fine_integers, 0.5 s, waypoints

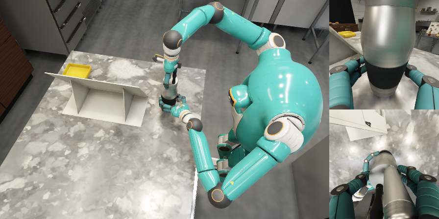R 481 -2 1126, 1 -1 -100, -14 -99 0, 59, tips 0 -37 145, 12 37 146, -12 41 146. L 478 0 995, 59 -76 -26, -79 -61 -2, 71, tips 0 47 145, 12 -41 146, -12 -41 146. Base. Camera 409 697 1912, 7 -56 -82, -99 -16 2
48057,-195,112562,31274,-2259,220,5883,0,-3707,14477,1152,3711,14614,-1151,4063,14619,47776,-40,99489,19192,-9561,14867,7092,0,4672,14478,1151,-4131,14647,-1151,-4131,14633,0,0,0

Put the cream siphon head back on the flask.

47886,-340,112448,26097,-17685,0,4382,0,-170,13225,1152,811,13915,-1152,1258,14032,47949,-114,99427,19215,-9455,14807,5606,0,890,13692,1151,-1095,13957,-1151,-980,14020,-14,13,-1
